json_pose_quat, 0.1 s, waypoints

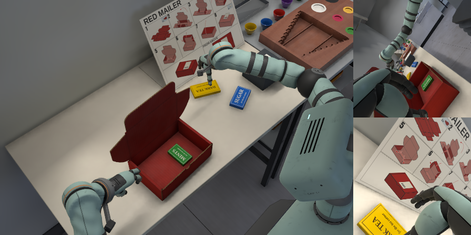R 659 -319 88, -1 0 -100, 89 -45 -1, 74, tips 12 -4 105, 18 83 105, 4 82 105. L 488 192 162, 17 -26 -95, 3 96 -26, 31, tips 13 -17 105, 18 -61 105, 4 -61 105. Base. Camera 55 438 1116, 42 -42 -80, -72 -70 -1
{"right": {"position": [0.659, -0.319, 0.088], "rotation": [0.001, -0.852, -0.524, 0.004], "gripper": 0.074, "thumb": [0.012, -0.004, 0.105], "index": [0.018, 0.083, 0.105], "middle": [0.004, 0.082, 0.105]}, "left": {"position": [0.488, 0.192, 0.162], "rotation": [0.085, 0.004, 0.987, -0.134], "gripper": 0.031, "thumb": [0.013, -0.017, 0.105], "index": [0.018, -0.061, 0.105], "middle": [0.004, -0.061, 0.105]}, "base": [0.000, 0.000, 0.000]}

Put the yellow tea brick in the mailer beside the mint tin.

{"right": {"position": [0.664, -0.318, 0.056], "rotation": [0.000, -0.854, -0.520, 0.003], "thumb": [0.013, -0.004, 0.105], "index": [0.018, 0.082, 0.105], "middle": [0.004, 0.081, 0.105]}, "left": {"position": [0.487, 0.192, 0.162], "middle": [0.004, -0.062, 0.105]}, "base": [-0.001, 0.000, 0.000]}
